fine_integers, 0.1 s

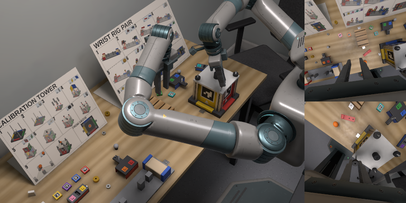R 395 -58 201, -26 -15 -95, 50 -87 0, 23. L 539 181 258, 0 0 -100, -11 -99 0, 34. Base. Camera -118 1027 1275, 45 -54 -71, -78 -62 -3
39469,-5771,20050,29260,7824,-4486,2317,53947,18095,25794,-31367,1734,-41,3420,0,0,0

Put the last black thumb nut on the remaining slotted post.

39483,-5739,19780,29259,7821,-4488,23,53947,18106,25789,-31359,1735,-40,3420,1,-11,-3
